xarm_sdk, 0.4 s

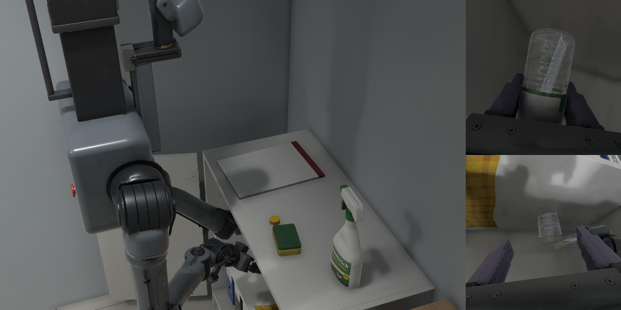R 383 69 156, 63 32 -71, -46 89 0, 94. L 552 328 87, 75 48 -46, 38 25 89, 58. Base. Camera -56 -1197 1547, 24 77 -59, 95 -31 -3
right.set_servo_cartesian([383.0, 68.9, 156.4, -179.6, 45.0, -152.2])
right.set_gripper_position(850)
left.set_servo_cartesian([551.7, 328.1, 87.3, 117.1, 0.2, 122.5])
left.set_gripper_position(527)
base.move(0.0, 0.0, 0.0)

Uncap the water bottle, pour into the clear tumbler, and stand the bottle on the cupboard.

right.set_servo_cartesian([383.2, 69.0, 156.5, -179.6, 45.0, -152.2])
left.set_servo_cartesian([548.1, 335.0, 90.9, 119.9, 6.4, 122.7])
left.set_gripper_position(480)
base.move(0.1, 0.0, 0.0)
